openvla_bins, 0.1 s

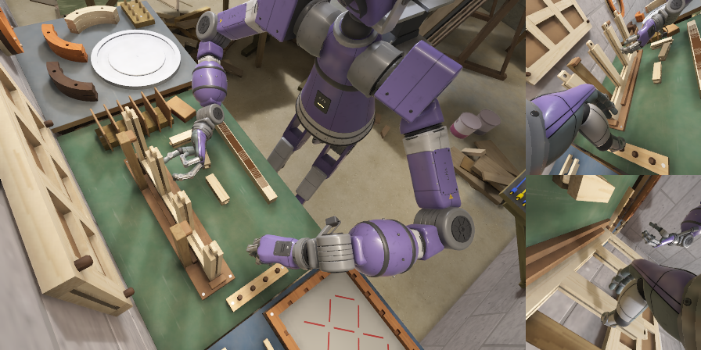R -266 -20 861, -79 44 -43, 59 75 -30, 47, tips 15 16 124, 24 77 126, 6 78 126, -10 40 66. L 16 206 754, -15 50 86, 96 29 0, 46, tips 15 -16 125, 23 -77 126, 7 -77 125, -10 -40 66. Base. Camera 927, 15 -50 -85

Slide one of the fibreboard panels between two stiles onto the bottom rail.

128 128 128 128 128 128 124 128 128 128 128 128 128 128 128 128 128 128 128 128 128 128 128 128 128 123 128 128 128 128 128 128 128 128 128 128 128 128 128 128 128
